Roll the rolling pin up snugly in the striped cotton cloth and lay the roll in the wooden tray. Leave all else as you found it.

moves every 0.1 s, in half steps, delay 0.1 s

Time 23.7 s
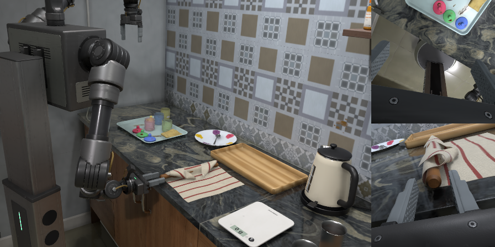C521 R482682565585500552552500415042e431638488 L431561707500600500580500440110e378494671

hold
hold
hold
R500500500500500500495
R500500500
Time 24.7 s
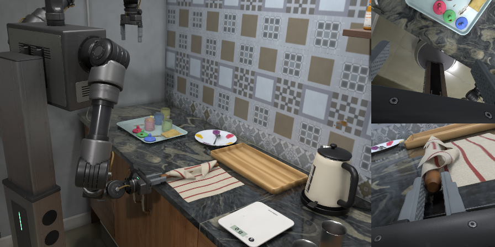C521 R483683567585500552552500415023e431638489 L431561707500600500580500440110e378494671

hold
R500500500500500500495
hold
hold
hold
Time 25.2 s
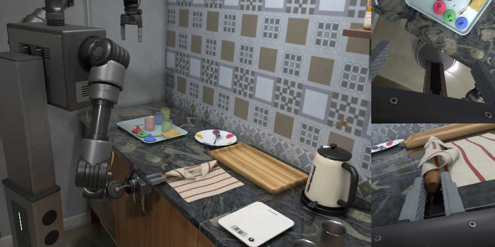C521 R483683567585500552552500415022e431638489 L431561707500600500580500440110e378494671

R501498498513500511500e482494490
R502496494530500525500
R503494492551502538500
R505492491567502545500
R506494489581504554500
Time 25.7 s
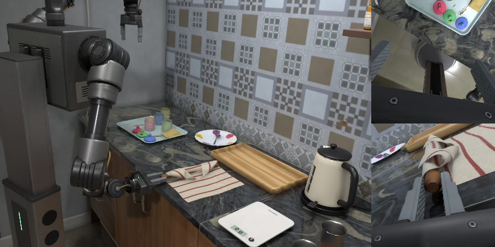C521 R484682566585503552550524417022e428636486 L431561707500600500580500440110e378494671

R506496487589504557500
R506498487594506559500
R506498487597506557500
R506498487595506557500
R506498487595506557500
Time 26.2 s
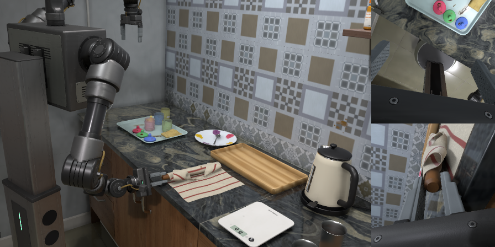C521 R486681563585505552516592465022e424633482 L431561707500600500580500440110e378494671

R506500487595506557500
R506500487597506557500
R506498489597506557500
R506498487595506557500
R506500487596506555500
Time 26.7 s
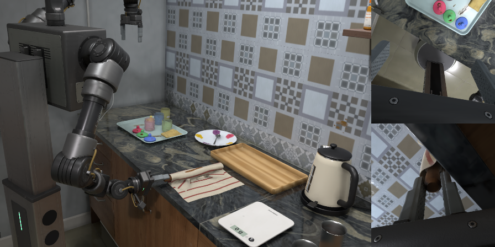C521 R488681560585506552466582546022e417631481 L431561707500600500580500440110e378494671

R506500487598506555500
R506500487597506557500
R508498488595506557500
R508498488597506557500
R506498487597506557500
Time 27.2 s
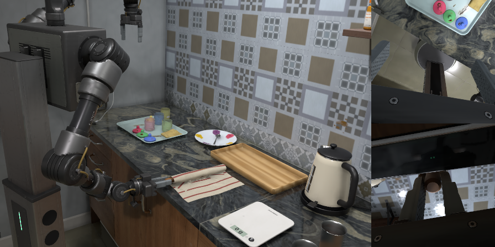C521 R490681557585505552448497585022e411629481 L431561707500600500580500440110e378494671

R506500487595506557500
R506500487595506557500
R506500487598506555500e482496509
R506500489597506557500
R508500490595506557500
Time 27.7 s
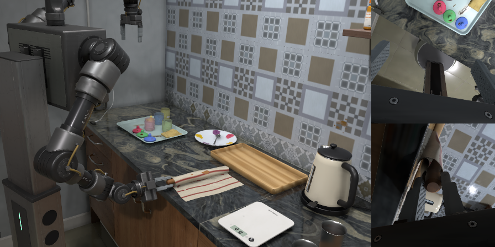C521 R491681553585505552477414546022e405628483 L431561707500600500580500440110e378494671

R506500487597506557500
R506500487597506557500
R506500487595506557500
R508502490588504552500
R506504489580504545500
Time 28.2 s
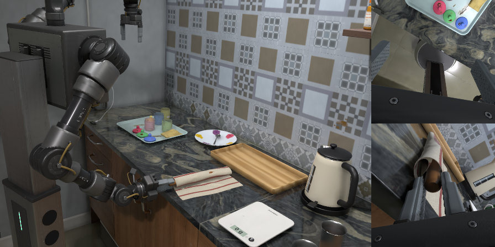C521 R493681550585505552527411464022e399628487 L431561707500600500580500440110e378494671

R505504491565504534500e496506511
R504504495547502524511e499504508
R503502499525500514500
R501500498509500505500
hold
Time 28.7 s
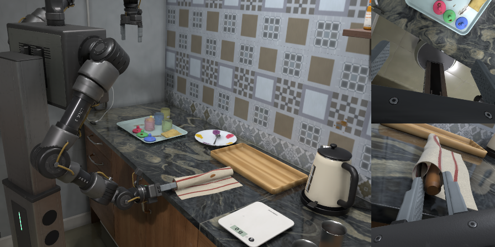C521 R494682549585503552547449427032e398628490 L431561707500600500580500440110e378494671

R496500499
R487498494493500496500
R477496486485500493500
R470492482473500485500
R470486482459498476500
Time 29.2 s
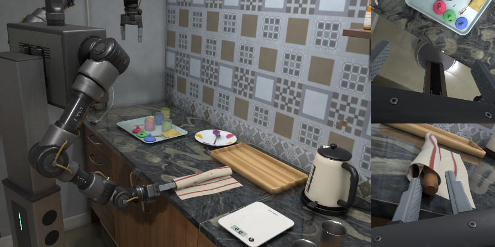C521 R492681547585503552546446429033e396627489 L431561707500600500580500440110e378494671

R475488486439498463500
R483494488421498453500
R491504495411496445500
R499508497405496443500
R500508500401496442500e531504477
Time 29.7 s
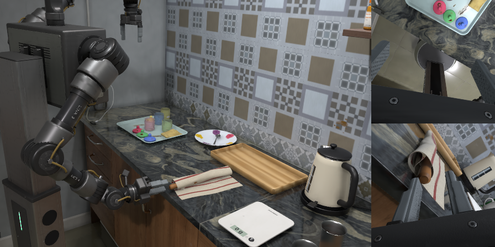C521 R487680544585503552519405475033e396623484 L431561707500600500580500440110e378494671

R500502500401496442500
R500500500401496442500
R500500500402496440500
R500500500402496440500
R500500500401496442500
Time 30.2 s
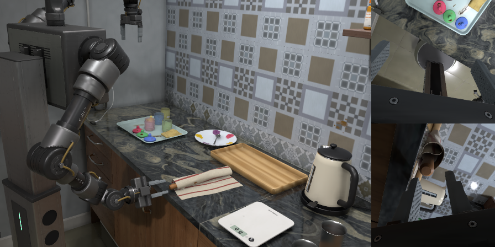C521 R487681544585503552469424556033e403624479 L431561707500600500580500440110e378494671

R500500500401496442500
R500500500400496440500
R500500500402496440500
R502500501403496443500e535504489
R502500501403496443500
